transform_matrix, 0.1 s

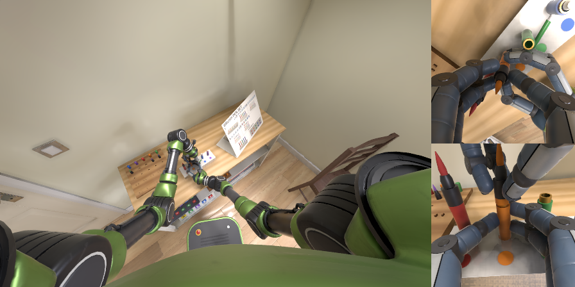R 522 89 66, 88 46 -11, 46 -89 0, 8, tips 0 -11 144, 12 14 146, -12 13 146. L 527 87 112, 4 14 -99, -46 -88 -15, 9, tips 0 15 145, 12 -12 146, -12 -12 147. Base. Camera 103 -10 939, 53 -8 -84, -15 -99 0
right matrix: 0.097 0.464 0.881 0.522 0.045 -0.886 0.462 0.089 0.994 -0.005 -0.106 0.066; gripper: 0.008; thumb: 0.000 -0.011 0.144; index: 0.012 0.014 0.146; middle: -0.012 0.013 0.146
left matrix: 0.888 -0.458 0.041 0.527 -0.459 -0.877 0.143 0.087 -0.030 -0.145 -0.989 0.112; gripper: 0.009; thumb: 0.000 0.015 0.145; index: 0.012 -0.012 0.146; middle: -0.012 -0.012 0.147
base: 0.000 0.000 0.000

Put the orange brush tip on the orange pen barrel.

right matrix: 0.097 0.463 0.881 0.521 0.045 -0.886 0.461 0.089 0.994 -0.005 -0.107 0.066; gripper: 0.000; thumb: 0.000 0.009 0.134; index: 0.012 -0.007 0.136; middle: -0.012 -0.007 0.136
left matrix: 0.997 0.078 -0.021 0.528 0.080 -0.985 0.153 0.087 -0.009 -0.154 -0.988 0.112; gripper: 0.023; thumb: 0.000 0.022 0.145; index: 0.012 -0.020 0.146; middle: -0.012 -0.020 0.147
